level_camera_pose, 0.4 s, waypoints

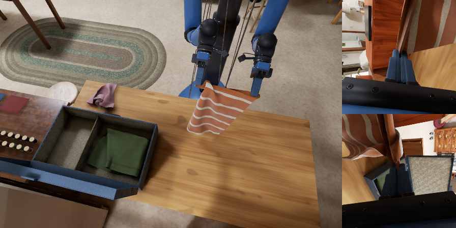R 109 710 546, -18 64 -75, -16 -77 -62, 5. L 341 713 486, -24 47 -85, 12 88 45, 3. Base. Camera 1170, -1 88 48, 100 1 0
R527678386482564425484423438005 L585678371476547415512588545003 B500500500

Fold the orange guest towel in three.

R528677386482564425484423438000 L586678371476547415512588545000
